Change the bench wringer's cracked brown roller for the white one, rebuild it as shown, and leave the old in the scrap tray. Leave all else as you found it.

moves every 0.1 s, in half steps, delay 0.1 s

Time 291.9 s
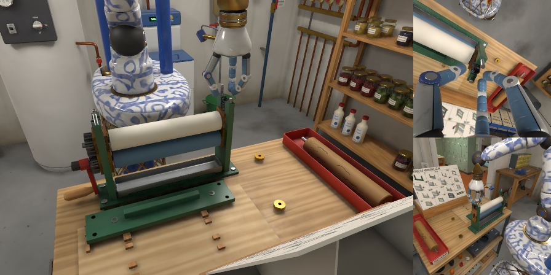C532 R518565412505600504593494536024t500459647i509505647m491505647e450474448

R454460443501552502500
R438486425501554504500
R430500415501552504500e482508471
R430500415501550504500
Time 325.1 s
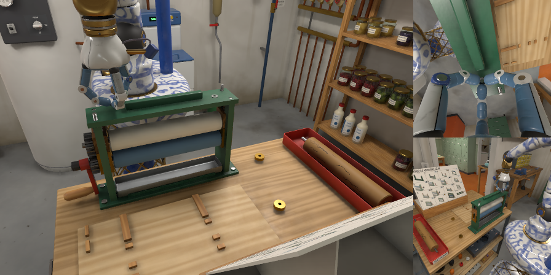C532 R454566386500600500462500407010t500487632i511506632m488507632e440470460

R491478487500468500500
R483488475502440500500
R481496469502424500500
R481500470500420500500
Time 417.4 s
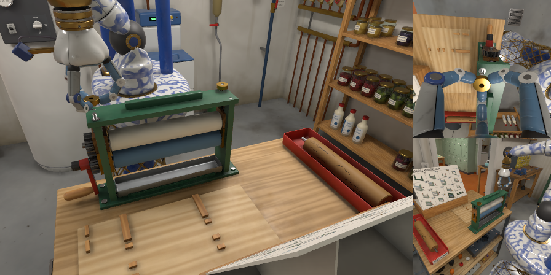C532 R447563375500600500507500600023t500479631i517509631m484509632e402487442

R498518501
R498516501
R498512500
R500508500
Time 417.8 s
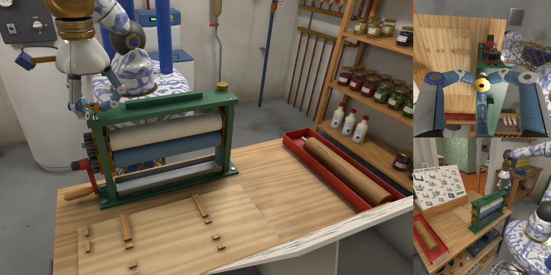C532 R447566375500600499507501600023t500479631i517509631m484509632e401487441

R500504500
hold
hold
R500500500
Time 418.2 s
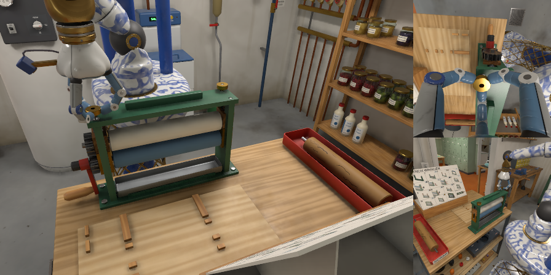C532 R447567375500600499507501600023t500479631i517510631m484509632e401487441

R500502498
R500504498
R500506498502500500500
R500506500
R499504498
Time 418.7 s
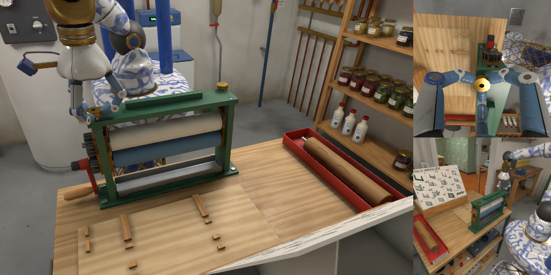C532 R447568375500600500507500600023t500480631i517510631m484509632e401488440

R499502498500512500500
R499502498500530500500
R499502498500552502500t500509495
R499502498500572502500
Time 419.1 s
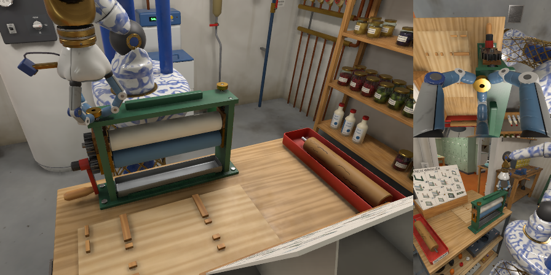C532 R447569375500600500522500597023t500480631i517510631m484509631e404486441

R498502500500590500500
R498502500498602500500
R498502500498606501500
R498500500500608500500e537482509
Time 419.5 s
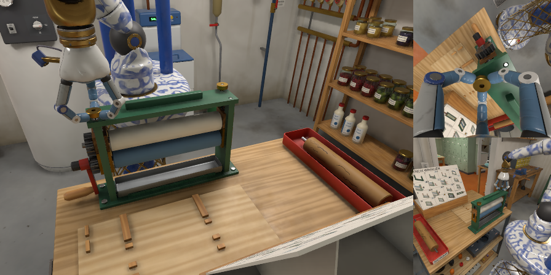C532 R447569375500600500572500569023t500479631i517509631m484509631e410481444

R498500500500608500500
R498500500500608500500
R498500501500608500500
R498500501498608500500
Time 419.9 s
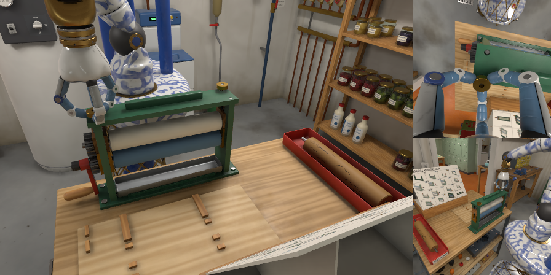C532 R447569375500600500599500485023t500479631i517509631m484509631e420477446

R498500501498606501500e523492506
R500500502500606500500
R500500502500606500500
R500500502500606500500
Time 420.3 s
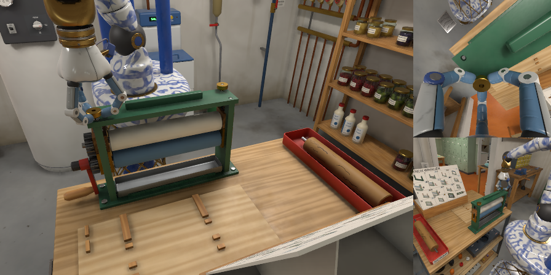C532 R447569375500600500565500424023t500479631i517509631m484509631e424476447

R500500502500606500500
R501498502498606501500
R501498502498606501500
R501498502500606500500
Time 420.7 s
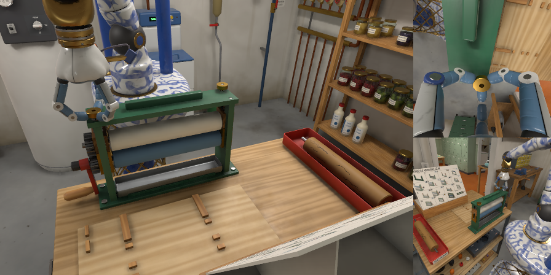C532 R446569375500600500491500400023t500479631i517509631m484509631e429475448

R502498500500606500500e508498502
R502498500498606500500
R502498500498606500500
R504498501500606502500
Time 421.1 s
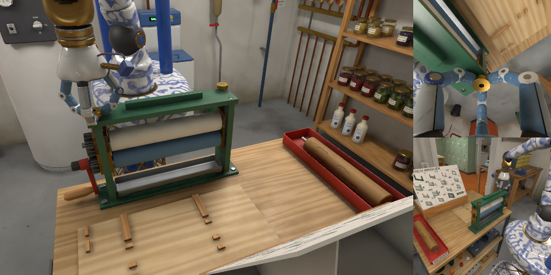C532 R446569375500600500422500437023t500479631i517509631m484509631e432474448

R502498499500606502500
R502498499498606500500
R502498499498606500500t500510495i484493489m515490488
R502498499500602502500
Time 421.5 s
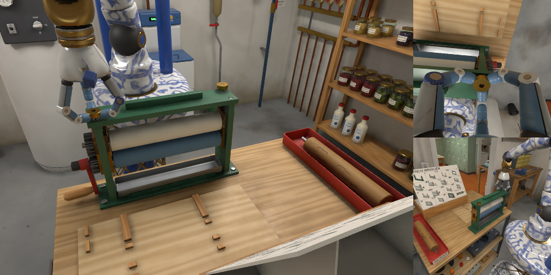C532 R446569375500600500403500523023t500479631i517509631m484509631e435474449

R502498499500586502500
R502498499500564500500
R500498498500534500500e496500499
hold
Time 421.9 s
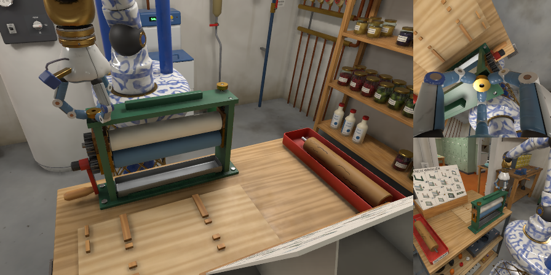C532 R447569375500600500431500572023t500479631i517510631m484509631e436473449

hold
R501498496500500500500
hold
hold
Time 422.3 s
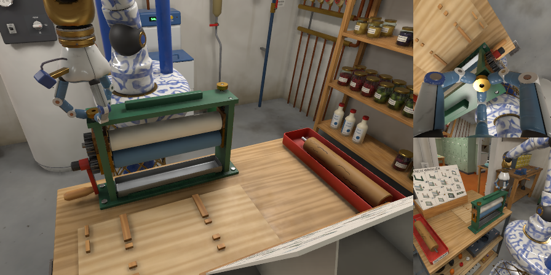C532 R447569375500600500432500574023t500479631i516510631m484509631e436474449

R500498498t500507496i488493492m513492491
R500498498500492502500t500503499i496497498m505497498
R500498498500474500500t500499500i500500501m500500501
R500498498500452500500t500499500i501501500m499500500
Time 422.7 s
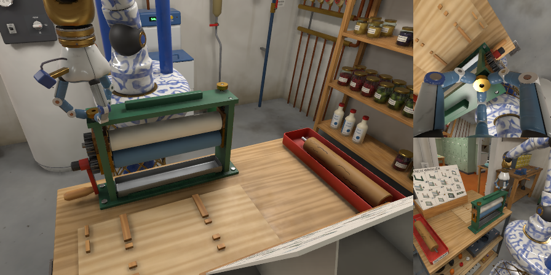C532 R447569375500600500429500571024t500479632i517511632m483509632e436473449

R500500498500426500500t500498499i501500499m499501499
R500500498500404500500t500498500i502500499m499501499
R500500500500394500500t500497500i503500499m498502499
R500500500502394500500t500498500
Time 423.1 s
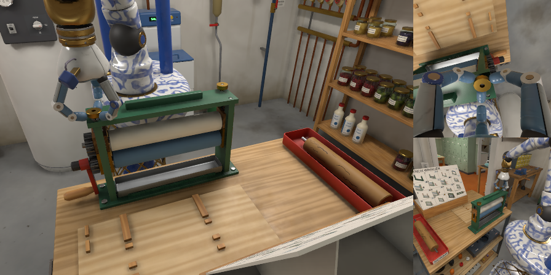C532 R447569375500600500404500528029t500477631i519512632m480510632e435474449

R500500500502394500500i501501500e484504496
R500498500500394498500t500499500i501501500m498502500
R500498500500394498500t500499501i501501501
R500500500502394500500m499501501
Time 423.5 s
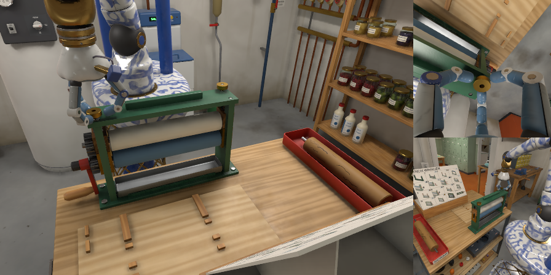C532 R447569375500600500413500450033t500475631i521512631m479512632e432474449

R500500500502394500500i501500501
R500500500500394500500e482502498
R500498500500394500500
R498498500502396500500i501500500
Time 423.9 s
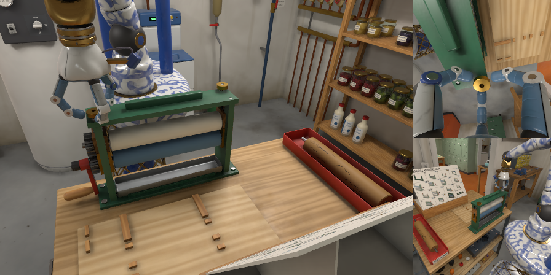C532 R447569375500600500476500403035t500474632i522513632m478513633e430474448

R500500500502396500500
R500500500502394499500
R500500500502394499500e474508496
R500500500500394500500
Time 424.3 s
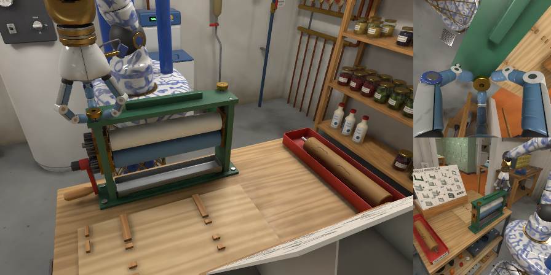C532 R447568375500600500561500421036t500474632i523513632m478513633e425476447

R500500500500394500500
R500498500502394500500e471508493
R500498500502394500500
R500500500502394499500
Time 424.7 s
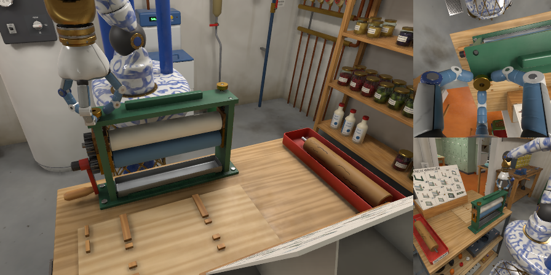C532 R447568375499600500599501489036t500474632i523513632m478513633e419477446

R500500502502394499500e461516490
R500500500500394500500
R500500500500394500500
R502500500500394500500e456526485
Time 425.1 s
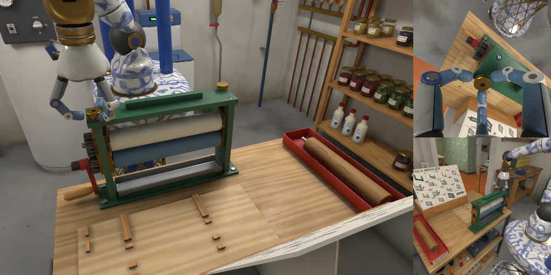C532 R447568375500600500577500564036t500474632i523513632m478513633e411481444

R500500500502396499500
R498500500502400499500
R500500500500414500500
R500500500500436500500
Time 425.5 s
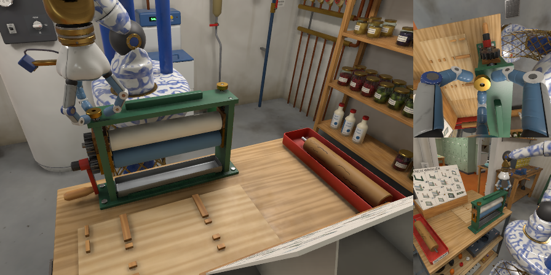C532 R447568375500600500511500599036t500474632i523513632m478513633e402487440

R500500500500466500500
hold
hold
Rt500503500i498499500m503499500
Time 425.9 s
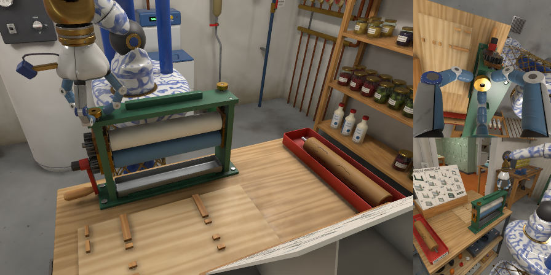C532 R447568375500600500489500599036t500474632i523513632m478513633e400489440

R500500500500502500500t500505500i496498500m504498500
R500500500500512500500i496498500m504498500
R502500500500526500500t500503500i496498500m504497500
R500500500500548500500t500503500i496498500m500500499
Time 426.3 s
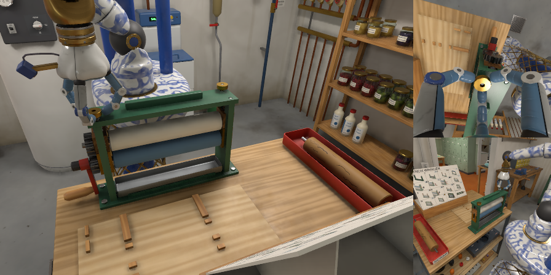C532 R447568375500600500492500600028t500478632i520511633m481511633e401488440

R500498500500570500500t500501499i496498498m504498498
R500498500498588500500t500505496i490495493m510494493
R500498500498598501500t500510493i484492488m516490488
R500498500500600502500t500511493i483492488m516490488e538478512
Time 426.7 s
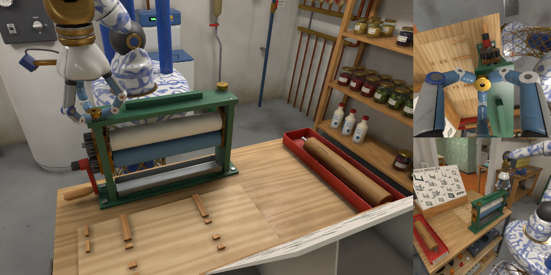C532 R447568375500600500541500591025t500480632i518509632m483511632e406484443

R500496500500602500500t500510494
R500496500498602500500m515491490
R500496500498602500500
R500496500500602500500
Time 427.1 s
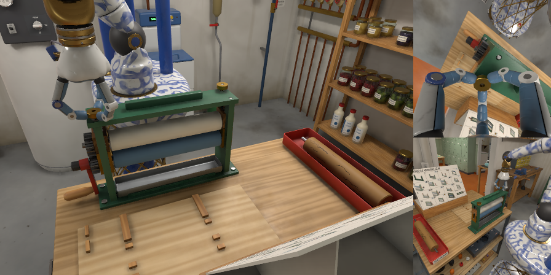C532 R447568375500600500596500528023t500480631i518509631m484510631e417478446

R500496500500600500500
R500496500500600502500
R500496500500602502500e521492505
R500496500498602500500
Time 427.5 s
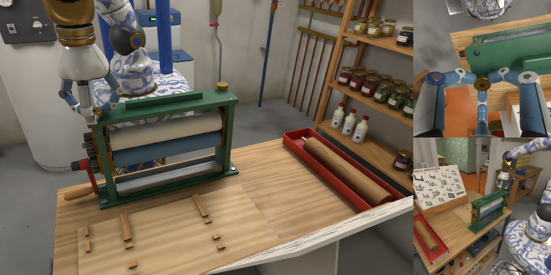C532 R447568375500600500593500462023t500480631i518509631m484510632e423476447

R500496500498602500500
R500496500500602500500
R500496500500602500500
R500496500500602502500i484494489m514490489
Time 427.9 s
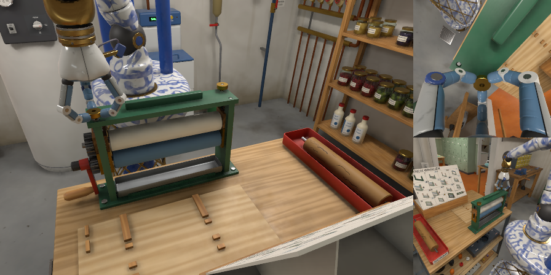C532 R447569375500600500540500408023t500480631i518509631m483510632e427475448

R500496500500602502500
R500496500498600500500e509498504
R500496500498600500500
R500496500498602500500
